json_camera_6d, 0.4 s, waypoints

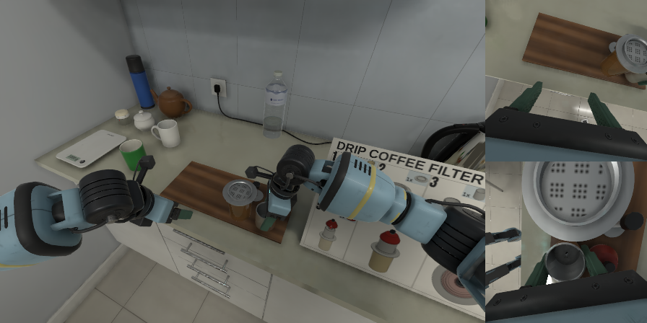R 65 155 609, -25 71 65, 13 -65 75, 57. L -181 120 555, 22 30 93, 92 26 -30, 88. Base. Camera 1441, 0 -76 -65
{"right": {"position": [0.065, 0.155, 0.609], "rotation": [-0.960, -0.272, -0.072, 0.126, -0.645, 0.753], "gripper": 0.057}, "left": {"position": [-0.181, 0.120, 0.555], "rotation": [0.334, -0.918, 0.212, 0.916, 0.263, -0.302], "gripper": 0.088}, "base": [0.000, 0.000, 0.000]}

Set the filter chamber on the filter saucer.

{"right": {"position": [0.077, 0.103, 0.574], "rotation": [-0.933, -0.360, 0.027, 0.264, -0.629, 0.731], "gripper": 0.048}, "left": {"position": [-0.181, 0.120, 0.554], "rotation": [0.334, -0.919, 0.212, 0.916, 0.264, -0.302], "gripper": 0.088}, "base": [0.000, 0.000, 0.000]}
